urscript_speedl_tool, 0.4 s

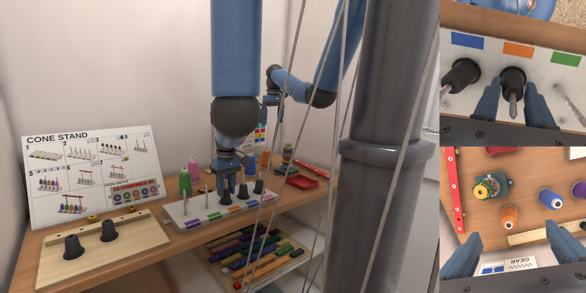R 253 167 1126, 0 100 0, -85 0 -52, 94. L 21 361 759, 0 100 -1, -85 0 -53, 36. Base. Camera 424, 0 25 97, 100 0 0

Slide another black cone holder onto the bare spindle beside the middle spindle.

speedl(in_tool([0.000, 0.000, 0.000, 0.00, 0.00, 0.00]), a=5) # right
rq_move(0) # right
speedl(in_tool([-0.001, 0.000, -0.016, 0.00, 0.00, 0.00]), a=5) # left
rq_move(135) # left
set_base([0.000, 0.000, 0.000])
